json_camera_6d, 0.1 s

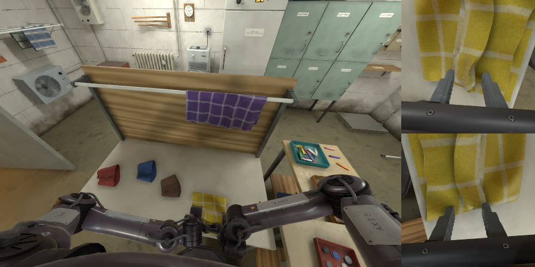R 112 408 613, 7 32 95, 12 -94 31, 40. L -16 388 635, 6 31 95, -13 94 -30, 40. Base. Head 9 45. Camera 1551, 0 -71 -70
{"right": {"position": [0.112, 0.408, 0.613], "rotation": [-0.990, -0.094, 0.102, 0.121, -0.944, 0.306], "gripper": 0.040}, "left": {"position": [-0.016, 0.388, 0.635], "rotation": [0.990, 0.100, -0.099, -0.126, 0.945, -0.303], "gripper": 0.040}, "base": [0.000, 0.000, 0.000], "head": [0.149, 0.779]}

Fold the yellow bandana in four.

{"right": {"position": [0.113, 0.408, 0.613], "rotation": [-0.990, -0.098, 0.097, 0.124, -0.943, 0.308], "gripper": 0.040}, "left": {"position": [-0.016, 0.388, 0.633], "rotation": [0.990, 0.100, -0.099, -0.125, 0.945, -0.303], "gripper": 0.040}, "base": [0.000, 0.000, 0.000], "head": [0.149, 0.779]}
